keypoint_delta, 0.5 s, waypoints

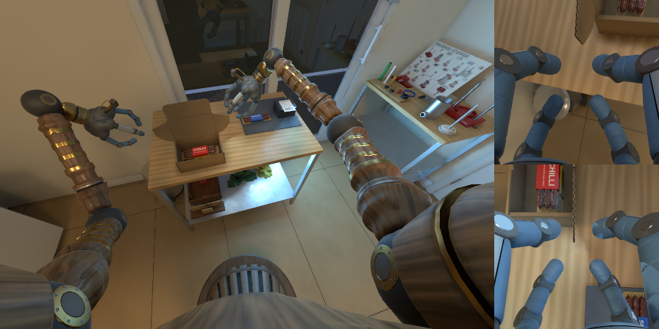R -68 533 723, -63 76 -18, 31 46 83, 56, tips 0 -38 179, 38 0 179, 0 37 179, -38 0 179. L -505 543 575, 40 81 43, 87 -20 -45, 56, tips 0 38 179, 38 0 179, 0 -38 179, -37 0 178. Base. Camera 756, 0 81 59, 100 0 0

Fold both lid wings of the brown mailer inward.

R500500500499498496502503504t500499500i500500500m500500500r499500500 L508494560540469433566508448i500500500m500500500r500500500 B500500500
